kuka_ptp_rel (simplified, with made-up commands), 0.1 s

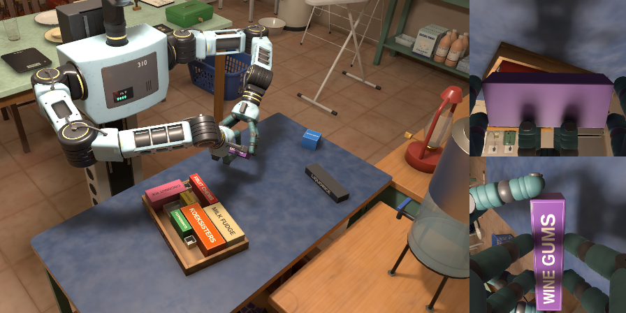R joints 86 17 -82 77 -58 67 -57, 471 105 139, -24 68 -70, 24 -65 -72, 20, tips 18 -18 130, 19 19 130, -19 19 131, -19 -17 130. L joints 90 72 -89 121 -70 50 62, 460 133 133, 24 -66 -71, 94 34 0, 111, tips 19 63 132, 19 -63 132, -19 -63 132, -19 63 132. Torso joints 614. Base. Camera 1195 -614 913, -55 56 -62, 69 73 5

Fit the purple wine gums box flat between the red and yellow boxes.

R: PTP_REL {A1 1.22, A2 0.93, A3 -1.11, A4 0.63, A5 0.14, A6 0.55, A7 1.55}
R: GRIP(5.4)
L: PTP_REL {A1 0.70, A2 1.75, A3 0.80, A4 -1.17, A5 1.39, A6 3.46, A7 -2.02}
L: GRIP(109.3)
